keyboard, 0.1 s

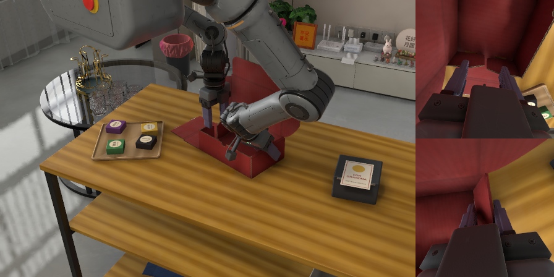R 152 892 1280, 51 80 30, 68 -17 -71, 34. L -9 852 1426, 1 100 0, -73 0 -68, 60. Base. Camera 933, -2 54 84, 100 4 0

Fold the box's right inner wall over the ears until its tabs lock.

R> x17 L> z2
